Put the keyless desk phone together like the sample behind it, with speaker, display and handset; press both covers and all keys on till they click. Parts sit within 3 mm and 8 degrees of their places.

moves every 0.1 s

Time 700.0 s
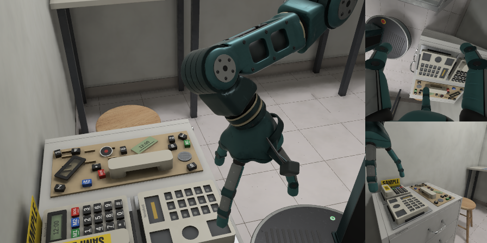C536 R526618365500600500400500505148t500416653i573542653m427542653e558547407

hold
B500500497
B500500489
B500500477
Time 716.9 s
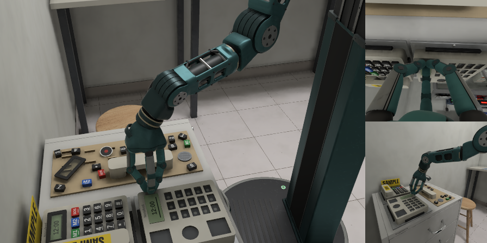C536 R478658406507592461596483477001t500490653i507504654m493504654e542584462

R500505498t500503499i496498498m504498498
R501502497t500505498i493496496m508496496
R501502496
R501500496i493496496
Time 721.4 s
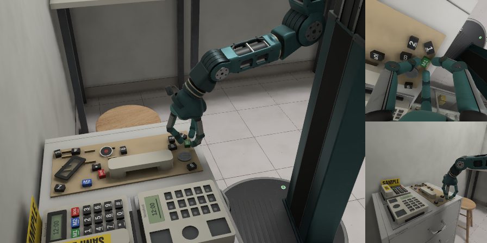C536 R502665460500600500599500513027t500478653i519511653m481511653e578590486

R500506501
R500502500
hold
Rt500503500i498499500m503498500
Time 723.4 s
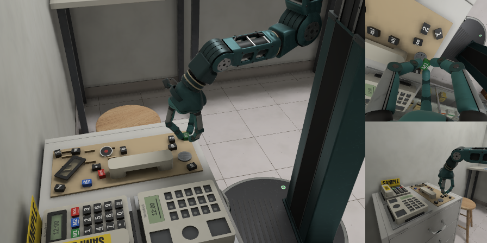C536 R501653449500600500599500515019t500483652i516509652m485509652e574590485

R494497440500497499500
R494500439500497500500
R495500440500497500500
R495500441500497499500
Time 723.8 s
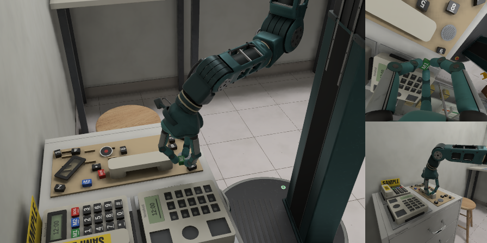C536 R497652422500600501598500519019t500483652i516509652m485509652e560589473

R494500441499497499500
R494500441499498500500
R495501443499498500500
R495503450500497500500
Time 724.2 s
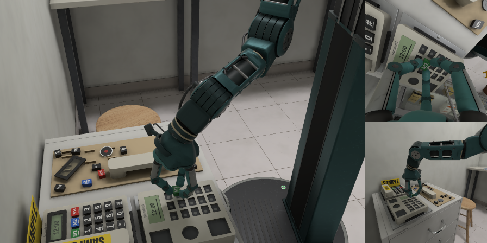C536 R495653396501600501597499523019t500483652i516509652m485509652e548582453

R497510469
R499514488
R501511499
hold
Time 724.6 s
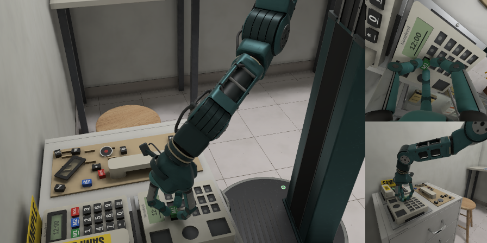C536 R494657387501600501597499525019t500483652i516509652m485509652e544577443

hold
hold
R500502500
R500504500499500501500
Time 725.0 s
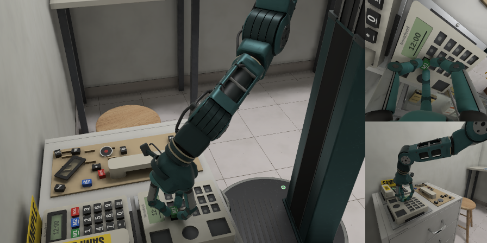C536 R494658388501600501597499525019t500483652i516509652m485509652e544577444

R500504500
R500503501t500504499i495496498m505496498
Rt500501499i498499499m502499499
Rt500499500i501500500m499500500
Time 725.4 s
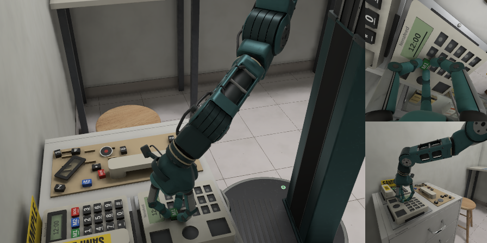C536 R494659388500600500597500525020t500482653i516509652m484509653e544577444

Rt500499500i501501500m499501500
Rt500498500i502501500m498501500
R500500500t500498500i502501500m498501500
Rt500497500i502501500m498501500
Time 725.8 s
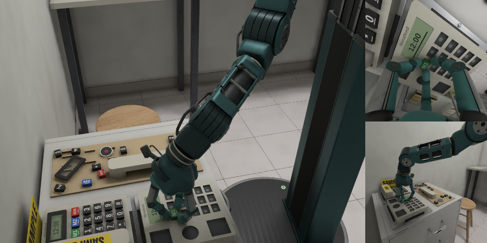C536 R494659388500600500597500525024t500480653i518511653m482510653e544577444

Rm498501500
hold
hold
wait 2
R500495500
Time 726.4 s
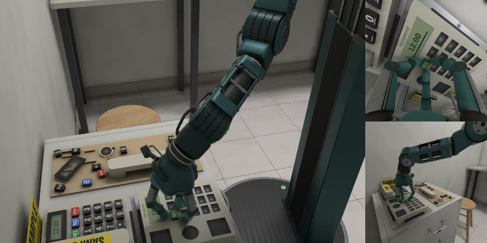C536 R494659388500600500597500525028t500478653i519511653m481511653e544577444

R500491500t500504500i497498500m503498500
R500494500t500506500i495497500m505497500
Rt500506500
Rt500506500i495497500m505497500
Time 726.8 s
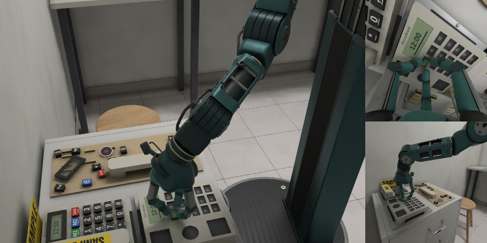C536 R494656388500600500597500525019t500483653i516509653m484509653e545578445

Rt500506500i495497500m505497500
Rt500506500i495497500m505497500
Rt500506500i495497500m505497500
R500501501t500506499i495497499m505497499
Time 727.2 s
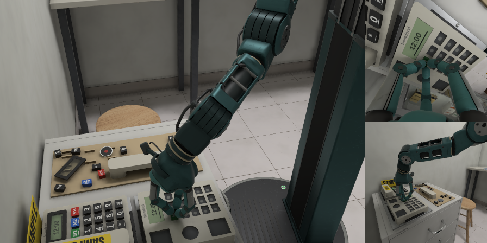C536 R493657388500600500597500525005t500491653i510506653m490506653e545578445

R500504501t500505499i495497499m506497499
R500505500t500502499i498499499m502499499
R500505500t500505498i494497497m506496497
R500507500t500507496i492495495m508495495
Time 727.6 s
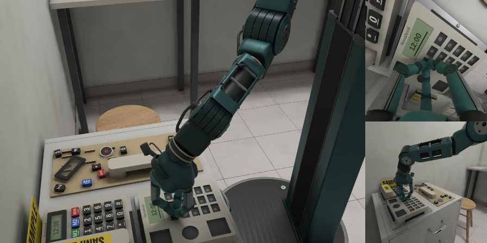C536 R493657388499600500597501525000t500493653i508505653m492504653e544577444

R500508500
Rt500506497
hold
hold
R501499501t500504498i495497497m505497497
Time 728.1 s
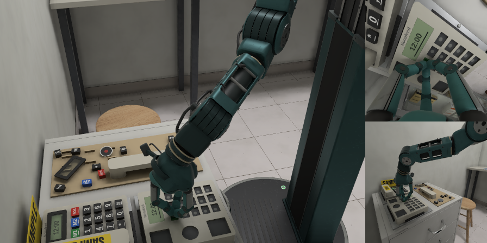C536 R493658388499600500597501525000t500494652i507504652m493504652e544577444

R500491503500501499500t500495500i503502499m497502499
R492484512500505500500t500485500i511507500m488507500
R485482525500511500500t500483501i514508501m486508501
R479489537500516500500t500487500
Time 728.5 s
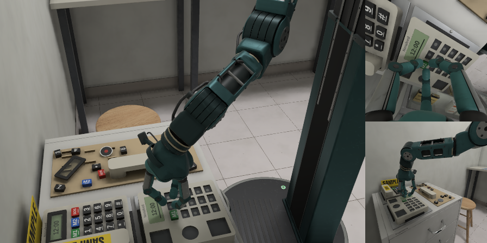C536 R490652393500600500599500517021t500480653i516509652m484509652e545580449

R474497544500519500500
R472500546500520500500
R471500546500520500500
R472500547501521500500
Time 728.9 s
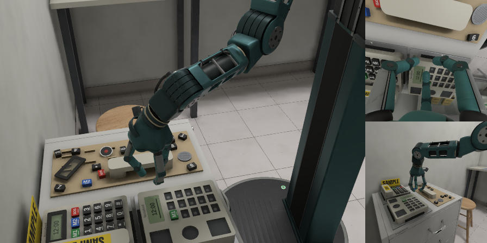C536 R479651413500600499599500487033t500475652i522512653m479512653e543582457

R473500547501521500500
R472500546500520500500
R472500546501520500500
R472500546501520500500
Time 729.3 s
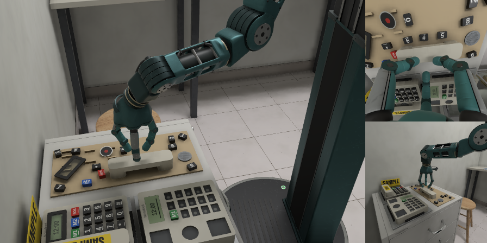C536 R467651434500600499590499456033t500475652i522512653m478512653e537582462

R473502545501520500500
R476509539501518501500
R481517531500514501500
R489519518500507500500
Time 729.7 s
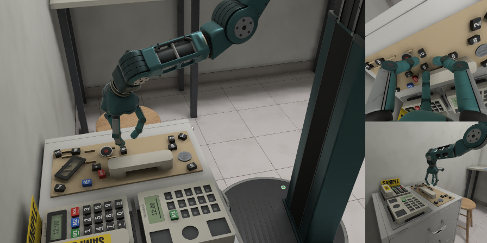C536 R457655452500600499575499434033t500475652i522512653m478512653e528578465

R496516507501502500500
R500509500
hold
hold
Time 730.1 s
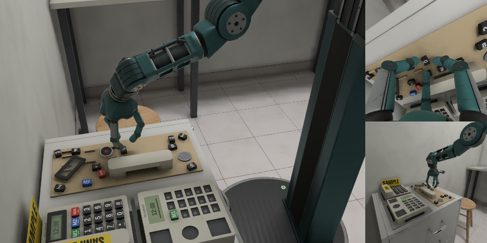C536 R456660453500600500574500433034t500475652i522512653m478512653e525576464

hold
R503508500
R506516500
R505516500
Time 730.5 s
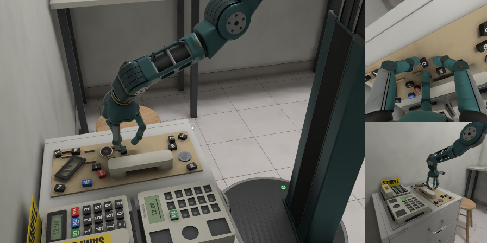C536 R457663454500600500574500433034t500475652i522512653m478512653e525576464

R502512500
R501507500
hold
hold
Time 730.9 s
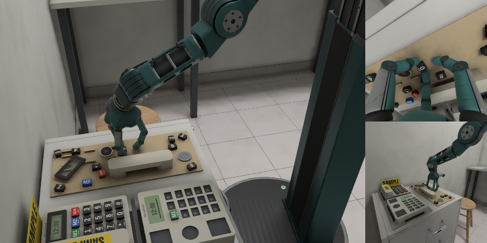C536 R458667453500600500574500433034t500475652i522512653m478512653e523574463

Rt500502501i497498500m503498500
Rt500504501i495497500m505497500
Rt500505500i495497500m505497500
Ri498499499m502499499
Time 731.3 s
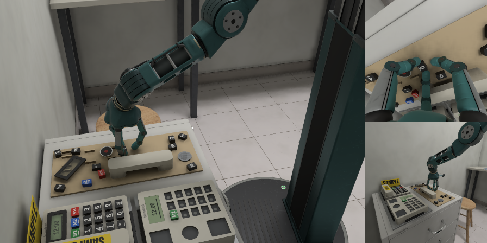C536 R458667453500600500574500433026t500478653i517510653m482511653e523574463

Rt500504498i496498498m505497497
Rt500506497i494497497m508495496
hold
Rt500506498i496498498m508495497
